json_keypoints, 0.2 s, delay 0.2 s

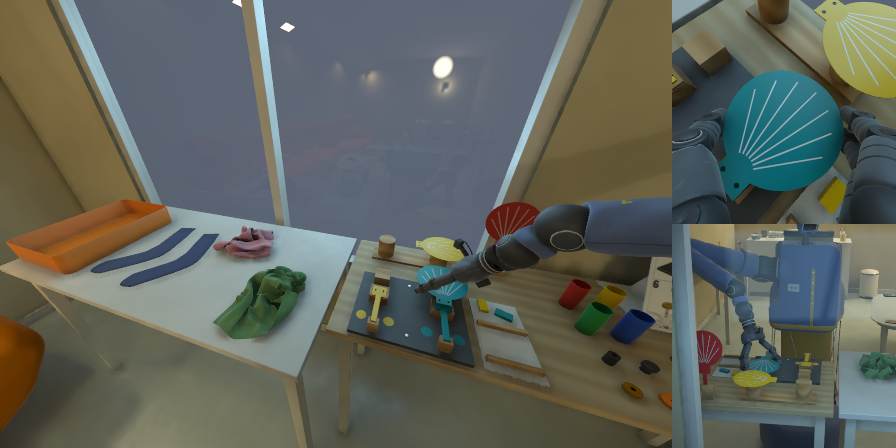R 752 -109 62, 40 39 -83, 70 -72 0, 144, tips 0 -85 177, 15 82 178, -15 81 178. Camera 141 25 579, 81 30 -50, 34 -94 -1
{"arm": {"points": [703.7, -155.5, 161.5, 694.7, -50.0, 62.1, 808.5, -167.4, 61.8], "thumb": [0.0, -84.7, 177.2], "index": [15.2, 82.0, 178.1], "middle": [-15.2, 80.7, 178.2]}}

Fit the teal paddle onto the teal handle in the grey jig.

{"arm": {"points": [702.2, -156.4, 150.5, 698.3, -56.2, 51.0, 801.8, -163.0, 50.6], "thumb": [0.0, -79.2, 178.9], "index": [15.2, 76.6, 179.0], "middle": [-15.2, 77.2, 179.2]}}
